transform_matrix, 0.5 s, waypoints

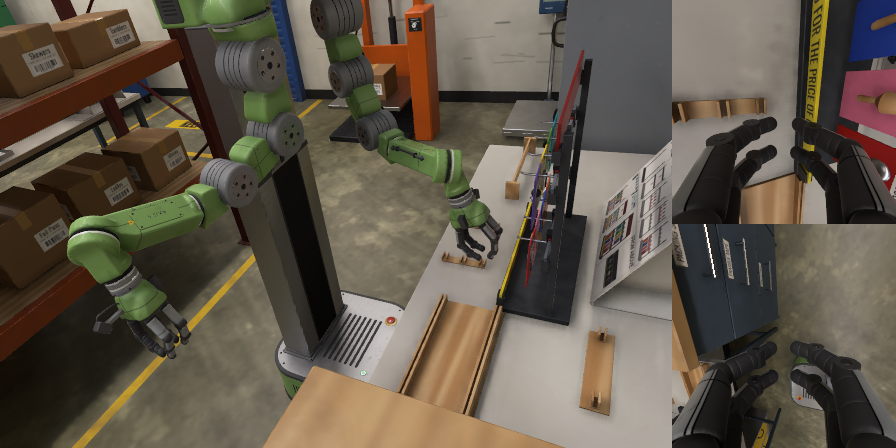R 79 -648 201, 26 0 -97, -97 0 -26, 14, tips 18 -15 147, 18 15 147, -18 15 146, -18 -15 146. L 538 -47 70, 36 2 -93, 93 -1 36, 16, tips 19 16 147, 18 -16 147, -18 -16 147, -18 16 147. Base. Camera 763 -995 863, -47 68 -56, 87 46 -17
right matrix: 0.002 -0.965 0.262 0.079 -1.000 -0.003 -0.001 -0.648 0.002 -0.262 -0.965 0.201; gripper: 0.014; thumb: 0.018 -0.015 0.147; index: 0.018 0.015 0.147; middle: -0.018 0.015 0.146; ring: -0.018 -0.015 0.146
left matrix: 0.001 0.934 0.356 0.538 1.000 -0.008 0.017 -0.047 0.018 0.356 -0.934 0.070; gripper: 0.016; thumb: 0.019 0.016 0.147; index: 0.018 -0.016 0.147; middle: -0.018 -0.016 0.147; ring: -0.018 0.016 0.147
base: 0.000 0.000 0.000

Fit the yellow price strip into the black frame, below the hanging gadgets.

right matrix: 0.002 -0.966 0.259 0.078 -1.000 -0.004 -0.007 -0.648 0.008 -0.259 -0.966 0.202; thumb: 0.018 -0.015 0.146; middle: -0.018 0.014 0.146; ring: -0.018 -0.015 0.147
left matrix: 0.001 0.936 0.352 0.464 1.000 -0.008 0.019 -0.047 0.021 0.352 -0.936 0.078; gripper: 0.015; ring: -0.018 0.016 0.146
base: -0.001 0.000 0.000
